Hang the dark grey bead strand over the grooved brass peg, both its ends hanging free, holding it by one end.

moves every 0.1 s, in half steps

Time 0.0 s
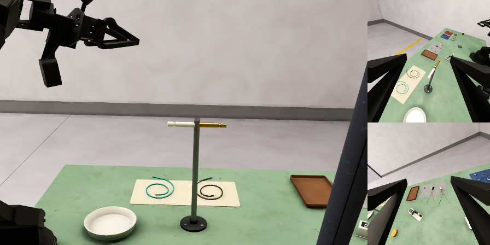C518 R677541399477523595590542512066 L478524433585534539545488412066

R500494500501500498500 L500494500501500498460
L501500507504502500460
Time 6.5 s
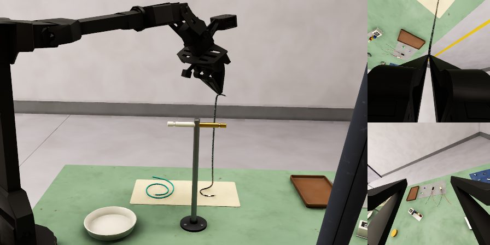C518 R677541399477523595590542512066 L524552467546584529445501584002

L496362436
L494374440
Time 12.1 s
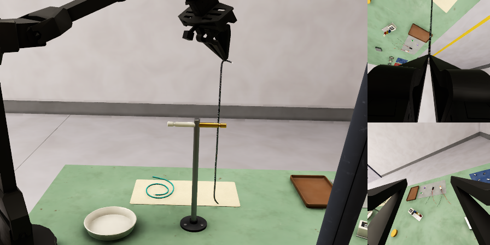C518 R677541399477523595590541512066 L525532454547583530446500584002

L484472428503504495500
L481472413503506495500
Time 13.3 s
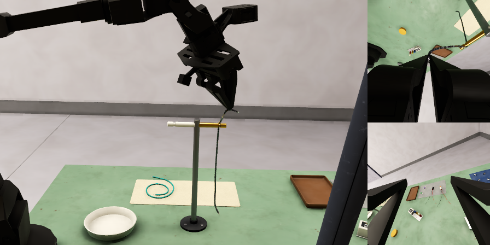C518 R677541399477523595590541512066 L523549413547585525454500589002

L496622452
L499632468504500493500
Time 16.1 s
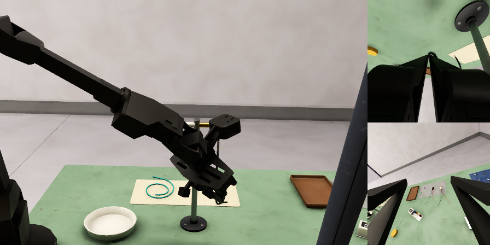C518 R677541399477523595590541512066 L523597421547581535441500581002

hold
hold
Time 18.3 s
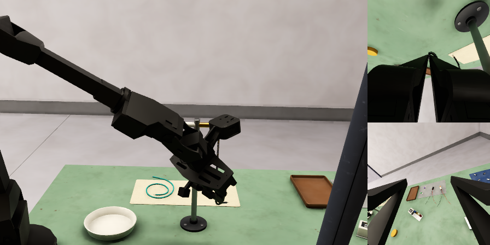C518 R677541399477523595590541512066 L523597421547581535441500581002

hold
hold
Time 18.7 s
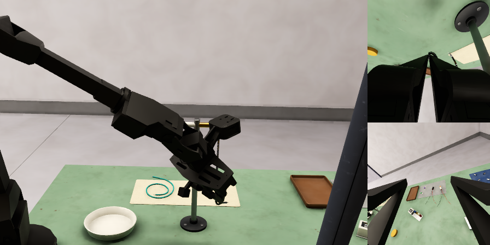C518 R677541399477523595590541512066 L523598421547581535441500581002

hold
hold
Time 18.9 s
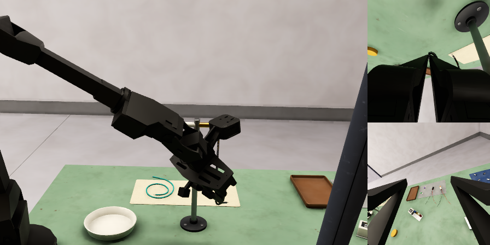C518 R677541399477523595590541512066 L523598421547581535441500581002

hold
hold
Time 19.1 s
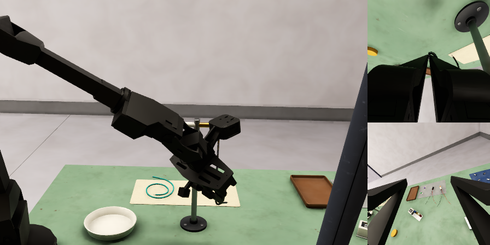C518 R677541399477523595590541512066 L523598421547581535441500581002

hold
hold
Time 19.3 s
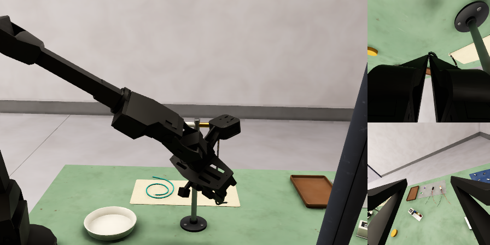C518 R677541399477523595590541512066 L523598421547581535441500581002

L504498502501500498514
hold
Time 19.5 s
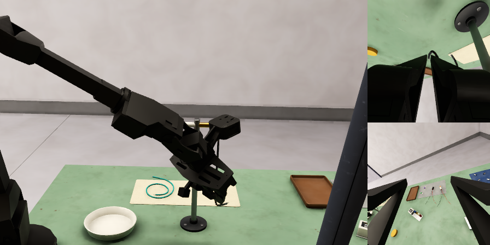C518 R677541399477523595590541512066 L523598421547581535441499580010

hold
hold
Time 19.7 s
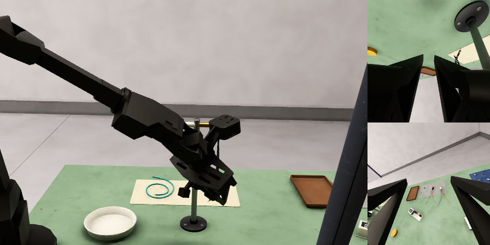C518 R677541399477523595590541512066 L523598421547581536441499580016

L500496500501500498524
L486490492
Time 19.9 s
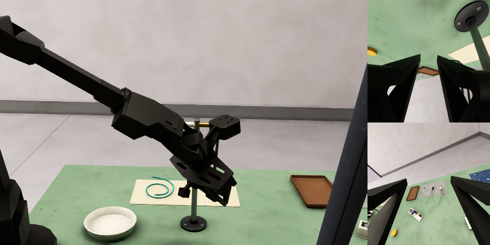C518 R677541399477523595590541512066 L523598422547581536440499580029

L467480482
L442458469
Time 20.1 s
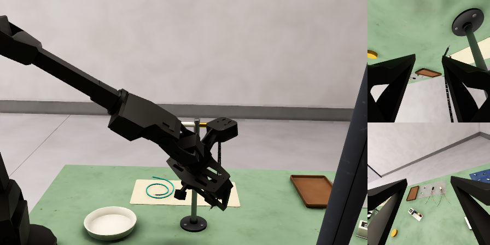C518 R677541399477523595590541512066 L520598420546582535440499580040

L423434458
L420420454
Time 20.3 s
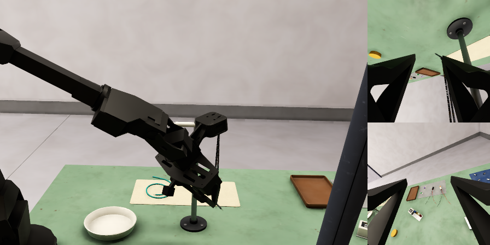C518 R677541399477523595590541512066 L514594417546581536440498580040

L424414456
L438418464
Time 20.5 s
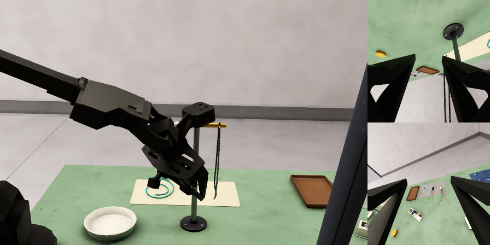C518 R677541399477523595590541512066 L509588414546581536440499580040

L450430471
L468448480
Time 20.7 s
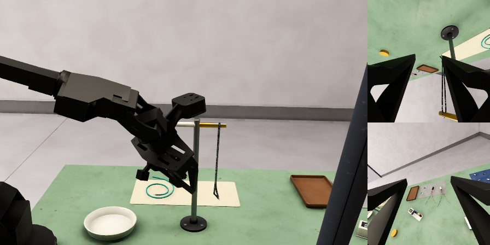C518 R677541399477523595590541512066 L505584412546581536440498580040

hold
hold
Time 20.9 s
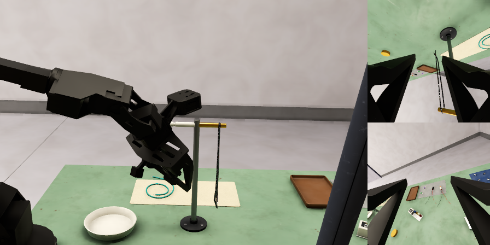C518 R677541399477523595590541512066 L503583411546581536440498580040

hold
L503480499
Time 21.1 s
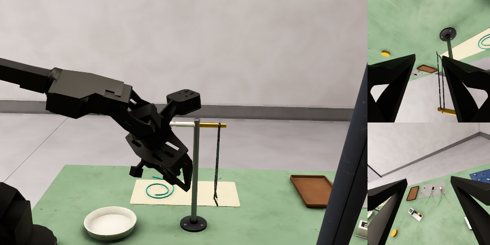C518 R677541399477523595590541512066 L503583411545582536440498580040

hold
hold
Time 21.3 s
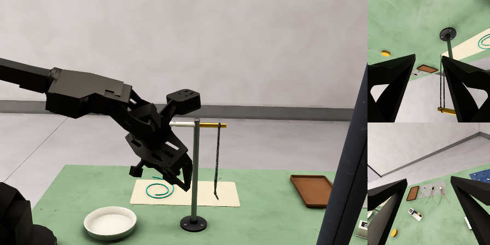C518 R677541399477523595590541512066 L503583411546582536440498580040

hold
hold
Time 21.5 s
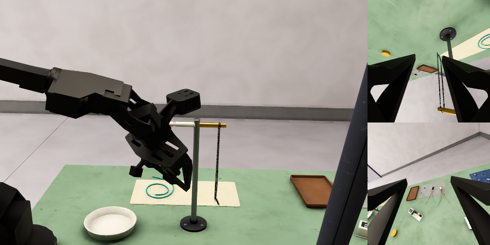C518 R677541399477523595590541512066 L503582411546582536440498580040

hold
hold
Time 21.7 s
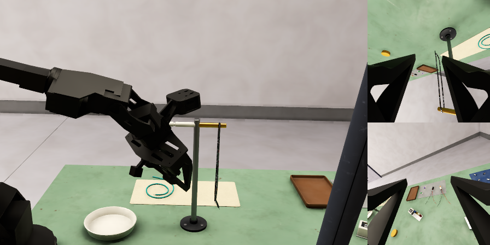C518 R677541399477523595590541512066 L503582411546582536440498580040

hold
hold
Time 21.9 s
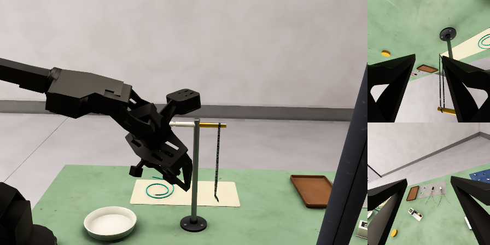C518 R677541399477523595590541512066 L503582411546582536440498580040

hold
hold
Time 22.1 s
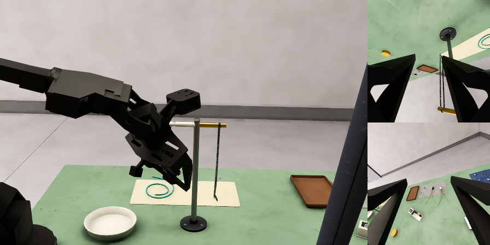C518 R677541399477523595590541512066 L503582411546582536440498580040

hold
hold
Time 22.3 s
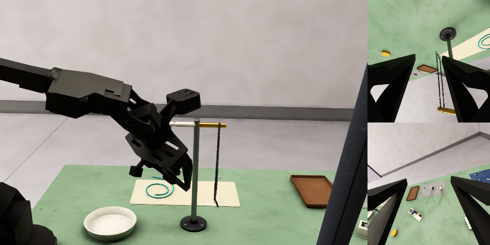C518 R677541399477523595590541512066 L503582411546582536440498580040

hold
hold
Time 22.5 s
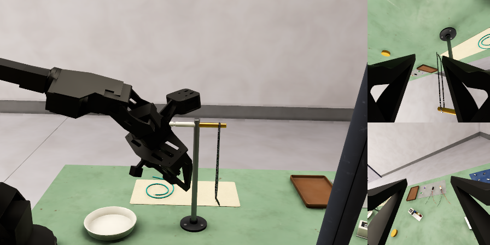C518 R677541399477523595590541512066 L503582411546582536440498580040

hold
hold
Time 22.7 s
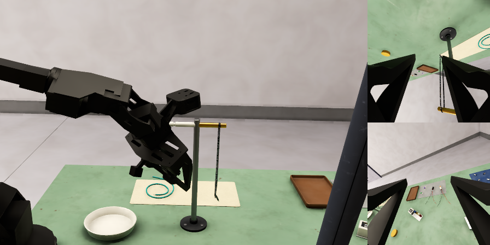C518 R677541399477523595590541512066 L503582411546582536440498580040

done
